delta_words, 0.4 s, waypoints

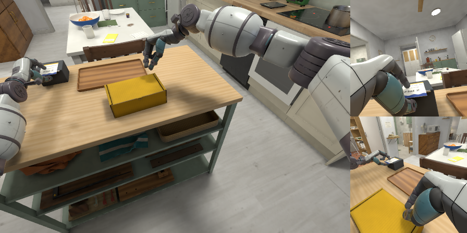R -114 375 674, -37 82 -43, -76 0 65, 0, tips 21 46 153, 25 70 155, 9 54 92. L -628 437 710, 3 66 75, 48 65 -59, 19, tips 22 -31 153, 22 -86 154, 9 -54 92. Base. Camera 516, 0 72 69, 100 0 0

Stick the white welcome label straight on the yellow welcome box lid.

R right 0 open 1t500499500i500500500m500500500 L right 3 up 3 near 3 close 8t500494500i501504500m500500500 B500500500
